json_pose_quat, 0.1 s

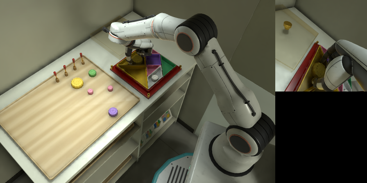R 603 -385 43, -3 2 -100, -35 -94 -1, 41, tips 21 23 176, 21 110 178, 9 62 105, -14 58 93, -31 56 83. Base. Camera 277 496 1044, 19 -55 -81, -92 -38 4
{"arm": {"position": [0.603, -0.385, 0.043], "rotation": [0.006, -0.984, 0.177, 0.016], "gripper": 0.041, "thumb": [0.021, 0.023, 0.176], "index": [0.021, 0.110, 0.178], "middle": [0.009, 0.062, 0.105], "ring": [-0.014, 0.058, 0.093], "little": [-0.031, 0.056, 0.083]}, "base": [0.000, 0.000, 0.000]}

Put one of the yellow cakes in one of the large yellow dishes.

{"arm": {"position": [0.604, -0.386, 0.059], "gripper": 0.042, "thumb": [0.021, 0.023, 0.177], "ring": [-0.014, 0.057, 0.094], "little": [-0.030, 0.055, 0.084]}}
